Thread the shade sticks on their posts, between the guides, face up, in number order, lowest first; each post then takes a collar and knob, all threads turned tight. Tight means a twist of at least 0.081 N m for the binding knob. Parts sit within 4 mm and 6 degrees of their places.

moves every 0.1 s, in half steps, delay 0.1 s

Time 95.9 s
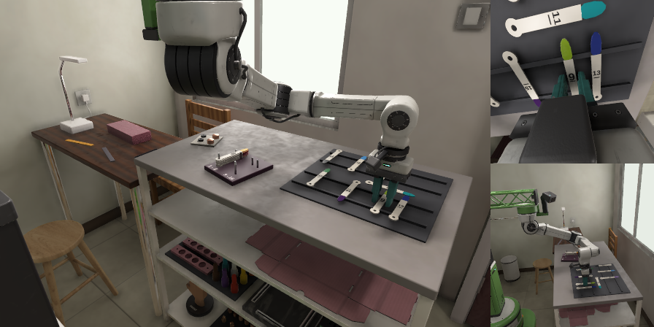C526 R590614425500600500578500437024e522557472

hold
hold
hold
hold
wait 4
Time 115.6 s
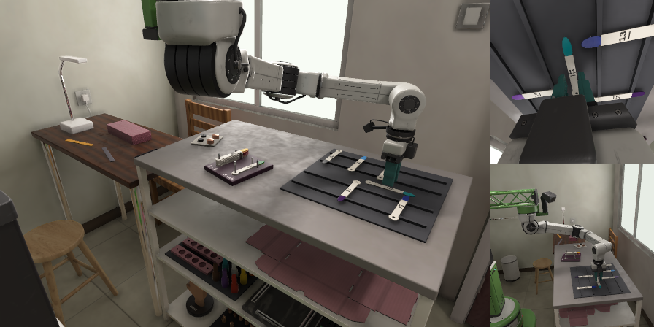C526 R603611445500600500437500423024e526544474

hold
R500500500
hold
hold
R500512500
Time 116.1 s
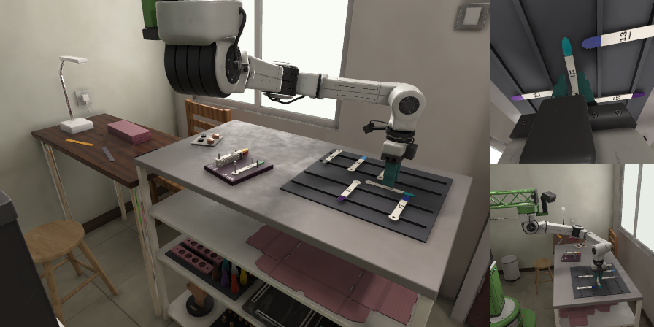C526 R603611445500600500437500422024e526544474

R498522500
R498524500
R500516500500500500487e506500498
Re504496500
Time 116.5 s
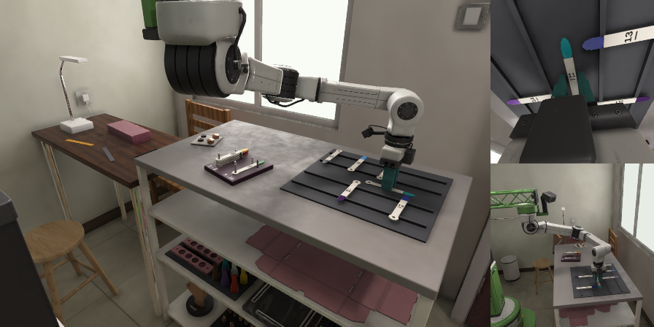C526 R603615445500600500437500422024e526546474

hold
hold
hold
hold
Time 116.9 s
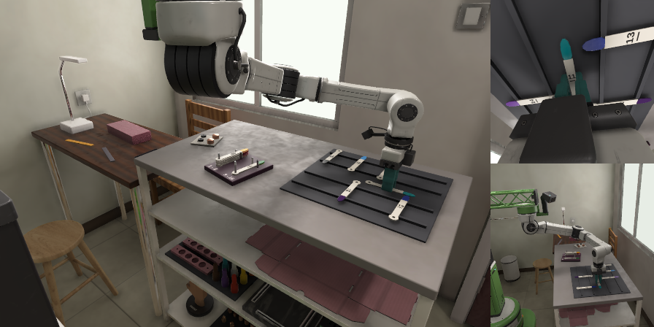C526 R603616445500600500437500423015e526545474

R500498500
R500484500502500500495
R498468500502500500504
R490446503500496500500
R480432505498492500500
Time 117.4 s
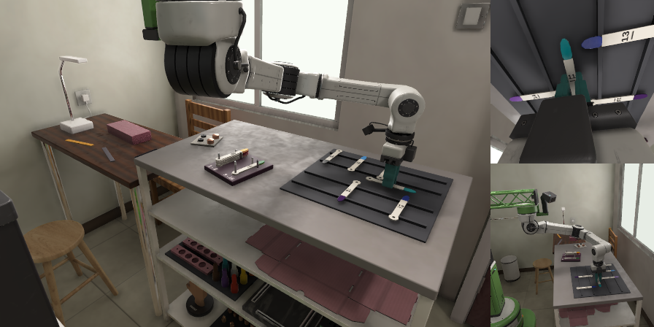C526 R603611445500600501437501422015e526544474

R453430513500482500500
R425442519500470502500e434472535
R404464527500462502500e412484536
R396486529498458502500e398500531
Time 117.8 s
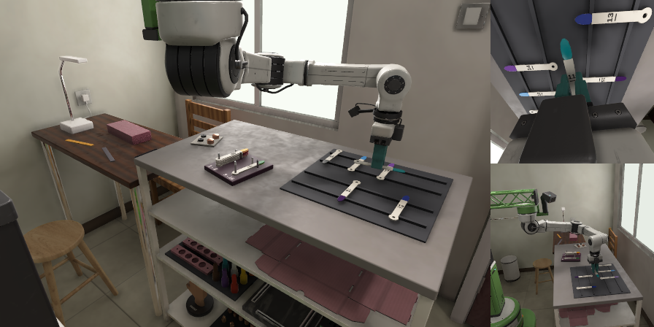C526 R591598449500600501451501413015e517538480

R392498532498456500500e388506526
R392500532500456500500
R392500532500458502500
R392500530498458502500
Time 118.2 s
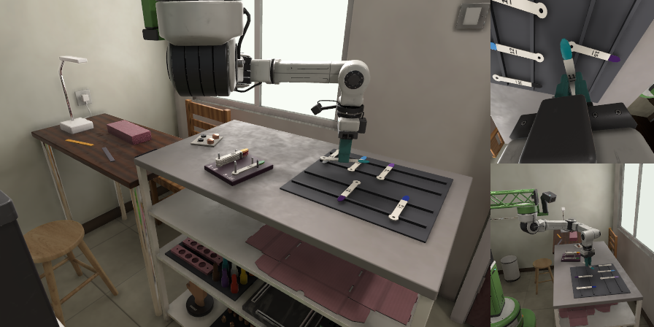C526 R569597455501600500480501402015e495538486

R392500532500456500500
R394500532500456500500e383504486
R394500530500458502500e382498480
R392500530500458502500e382498470
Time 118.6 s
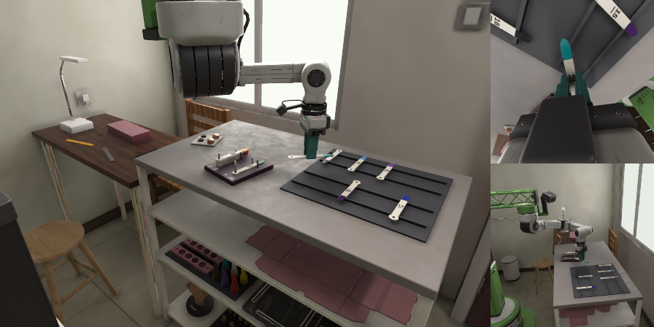C526 R546597462501600500512500401015e469541485

R392500532500458500500e383498460
R394500532498458500500
R394500532498456500500
R396500529500458502500
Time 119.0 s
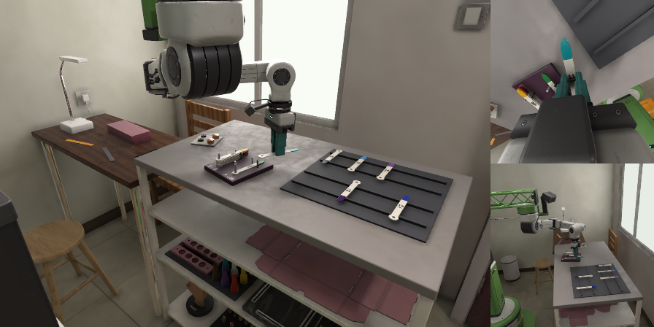C526 R523597469501600500542500409015e444541477

R410504524500464502500
R429508519500472502500
R455512513500482500500
R474514508500490500500
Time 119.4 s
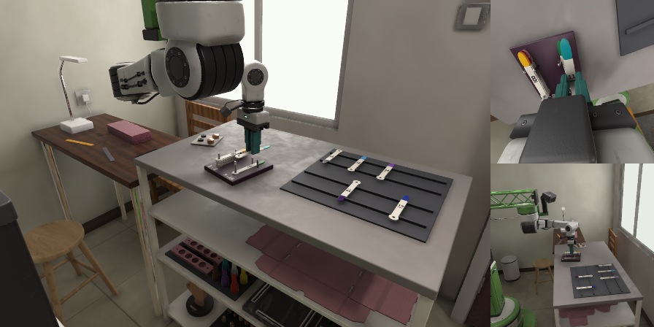C526 R506599474500600500563500422015e425541464

R490512503
R496508502
R500504502
R500502500
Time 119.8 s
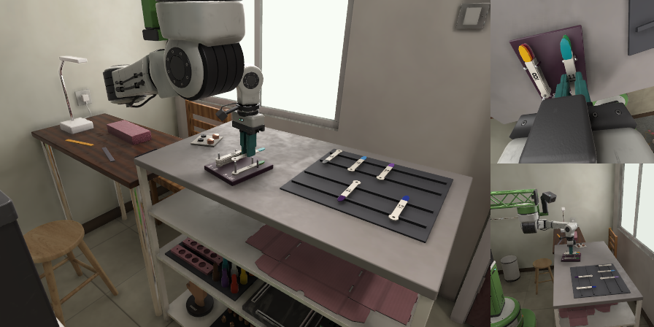C526 R504601475500600500565500424015e422543461

hold
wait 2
R502502500
R502504500e500494502
R500506500
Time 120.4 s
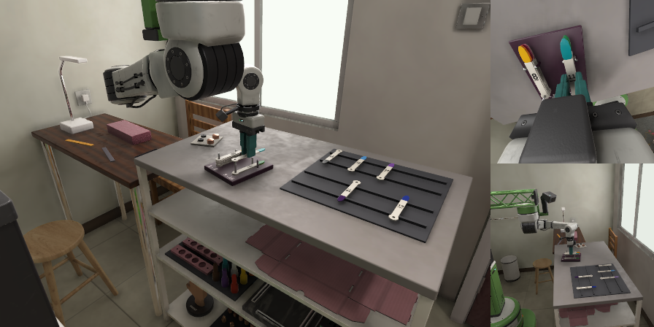C526 R504602475500600500565500424015e422543461

R498508500
R500512500
R500512500
R500512500
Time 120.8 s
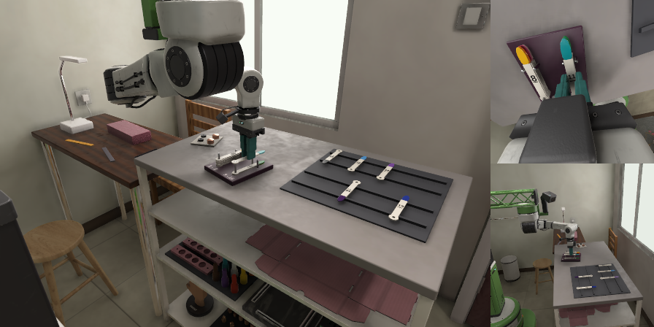C526 R504604475500600500565500424015e422543461

R500510500
R500510498
R500510498
R500512500
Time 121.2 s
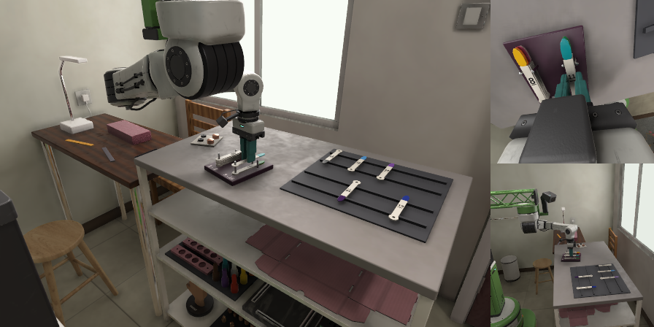C526 R504606475500600500565500424015e422544461

R500512500
R500512500
R500510500
R500510500
